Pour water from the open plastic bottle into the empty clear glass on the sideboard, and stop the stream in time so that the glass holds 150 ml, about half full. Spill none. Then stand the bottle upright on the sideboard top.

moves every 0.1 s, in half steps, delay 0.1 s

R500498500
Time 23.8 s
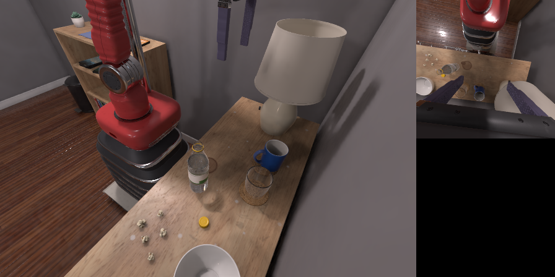C546 R521554386500600500555500583128

R498500502502502500500
R494502501
R486506500506506499500
R480512499510510497500
R472518500515514496500
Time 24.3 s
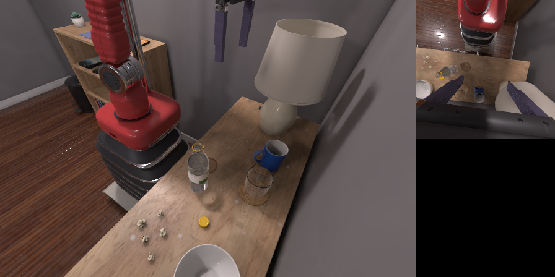C546 R520555386500600504558497581128

R465522501517518494500
R460526498521522495500
R456530498525524496500
R454534495525526494500
R454532495525526494500
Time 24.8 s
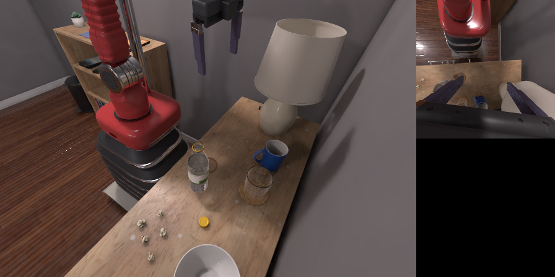C546 R510562386508597522572479567128

R456532494525526496500
R459532492527526496500
R461532490525526494500
R463532489525526494500
R464532487525526496500
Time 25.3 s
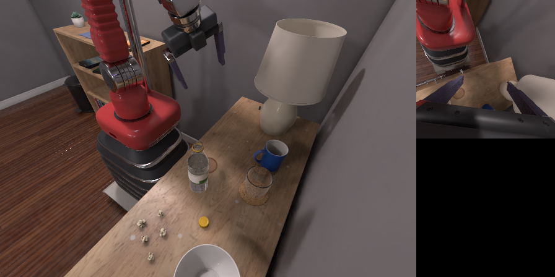C546 R499571384522589541583461540128

R466530485527526496500
R468530485525524496500
R468532481525524496500
R471532480525526496500
R473530478525526496500
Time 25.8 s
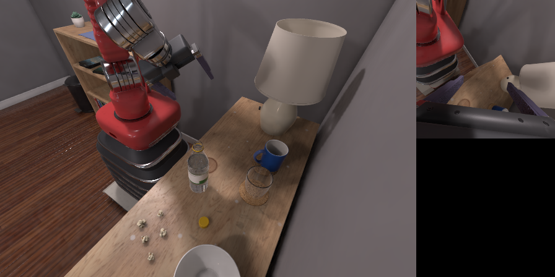C546 R490580380538575554586451509128

R473530478525526496500
R473530476525526494500
R476530472525526494500
R480530471527526496500
R482530469527526496500
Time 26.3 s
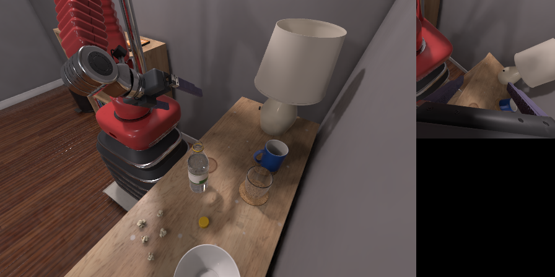C546 R483589373556558559581447475128

R480530469525526496500
R483530467525524496500
R485530463525524494500
R485530462525526494500
R486530460525526496500
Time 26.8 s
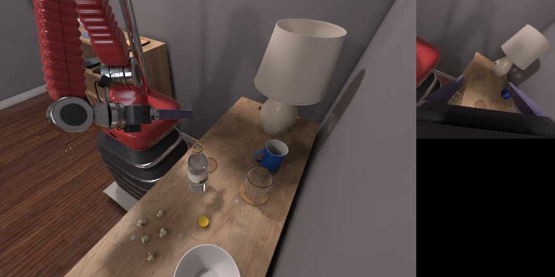C546 R479597364572540556569453445128

R488530458525526496500
R490530456525526494500
R492528456525528494500
R492528454527528496500
R493530452527526496500
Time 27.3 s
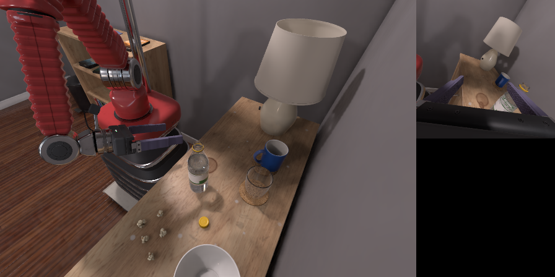C546 R476605352587524544550466420128

R495530449525526494500
R496530447525526494500
R496530447525526496500
R497530449523526495500
R499526453521524495500
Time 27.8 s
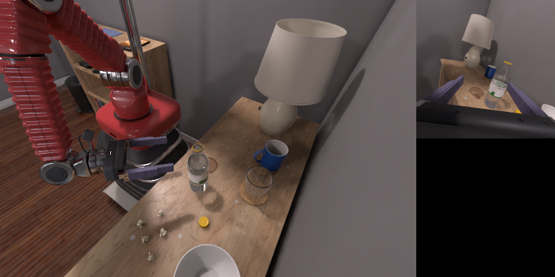C546 R474614338596510527528486405128

R498522459519520497500
R499518465515516496500
R500512474510512497500
R500508484508508499500
R499502492
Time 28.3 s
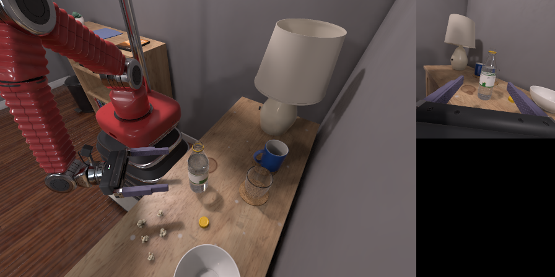C546 R474619330599504514514498401128

hold
R500498500500502500500
hold
hold
R506498499
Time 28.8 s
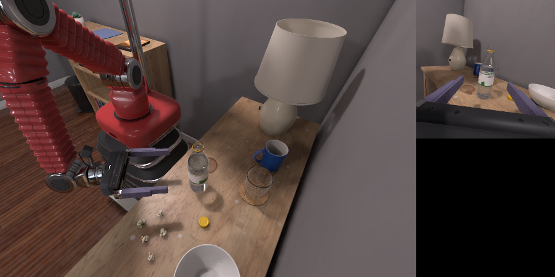C546 R474620329599504511511500401128

R516498500
R532498503
R550498505
R568498506
R582498506500500500487
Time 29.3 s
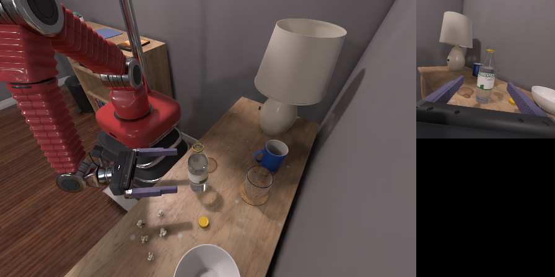C546 R483620329599504511511500401128

R582496506
R576496507500500500475
R562498507
R548498505500502500482
R530498502
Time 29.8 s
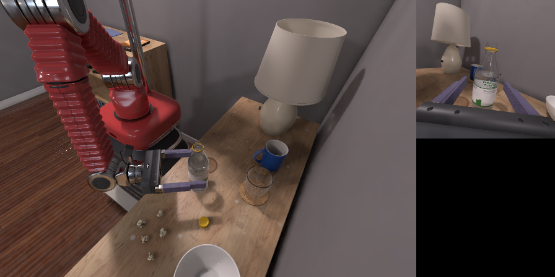C546 R501620331599504512512500401107

R518498503
R510498501
hold
hold
hold
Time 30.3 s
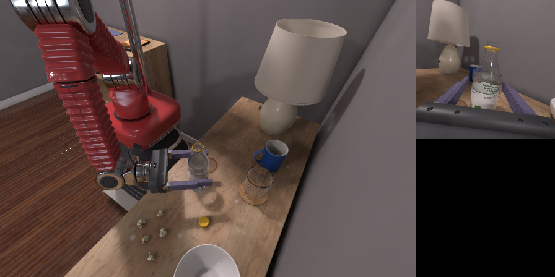C546 R506620331599504511511500401098

hold
hold
R498496500
hold
hold
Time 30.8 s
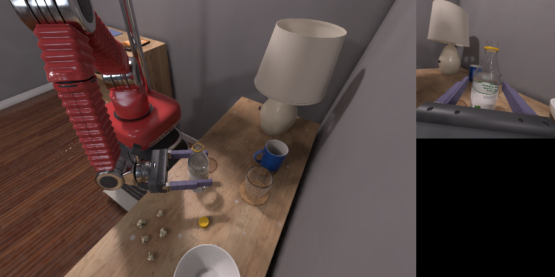C546 R506620331599504511511500401098

R500496502500500500460
R500496502500500500460
R500498500500500500460
hold
R500498500500500500460
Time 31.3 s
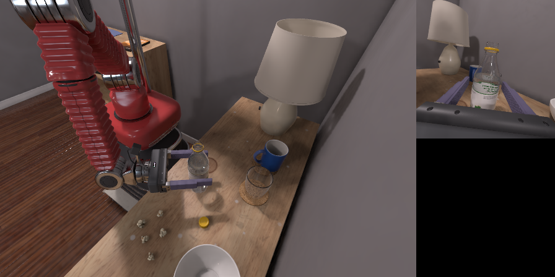C546 R506620331599504511511500401091

R500498500500500500466
hold
hold
hold
hold
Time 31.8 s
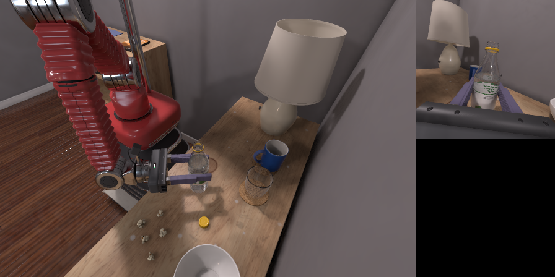C546 R506620331599504511511500401061

hold
R498494500
R498488500
R502480502500498498500
R505472505502498498500
